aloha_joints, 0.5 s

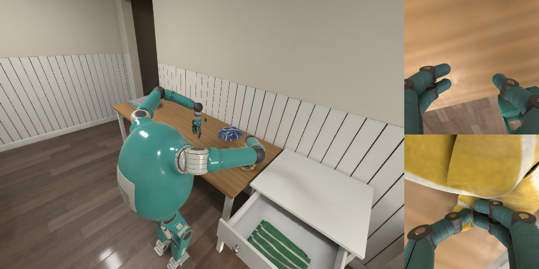R joints 79 43 -84 65 90 -72 93, 559 -215 816, 0 -1 -100, 57 -82 1, 0, tips 0 -7 141, 12 10 144, -12 10 143. L joints 99 63 -94 104 -80 73 -51, 450 194 953, 0 0 -100, -35 -94 0, 56, tips 0 37 145, 12 -36 147, -12 -36 147. Torso joints 487. Base. Camera -372 -624 1666, 63 58 -52, 70 -71 5
[1.730, 1.091, -1.637, 1.816, -1.395, 1.273, -0.893, 0.44, 0.000, 0.037, 0.145, 0.012, -0.036, 0.147, -0.012, -0.036, 0.147, 1.386, 0.754, -1.460, 1.132, 1.566, -1.249, 1.626, 0.00, 0.000, -0.007, 0.141, 0.012, 0.010, 0.144, -0.012, 0.010, 0.143, 0.487, 0.000, 0.000, 0.000]

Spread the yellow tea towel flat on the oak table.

[1.729, 1.091, -1.637, 1.815, -1.395, 1.273, -0.894, 0.45, 0.000, 0.037, 0.145, 0.012, -0.036, 0.147, -0.012, -0.036, 0.147, 1.382, 0.750, -1.459, 1.123, 1.566, -1.246, 1.620, 0.02, 0.000, -0.010, 0.144, 0.012, 0.009, 0.145, -0.012, 0.010, 0.145, 0.487, 0.000, 0.000, 0.000]
